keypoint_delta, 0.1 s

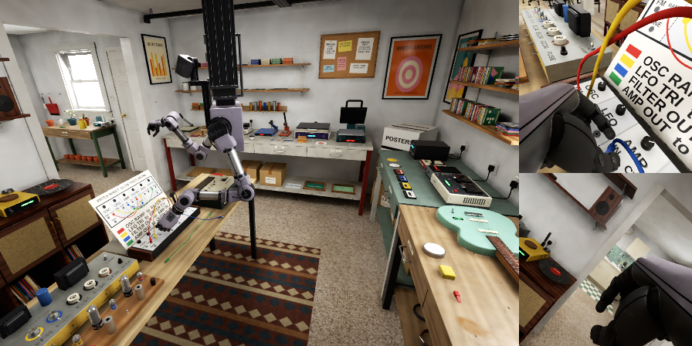R -802 420 1812, -46 87 16, -86 -49 17, 7, tips 15 31 124, 22 62 125, 5 44 74, -11 40 66, -27 38 60. L -546 773 1151, -42 78 46, 54 -20 82, 7, tips 15 -31 125, 22 -62 126, 5 -43 74, -11 -40 66, -27 -37 59. Base. Camera 1678, -1 38 92, 100 3 0

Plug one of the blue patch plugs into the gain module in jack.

R500500500504502499496498501t500500500i500500500m500500500r500500500l500500500 L500499499498502497502500504t501498500i500502500m500500500r500500500l500500500 B500500500
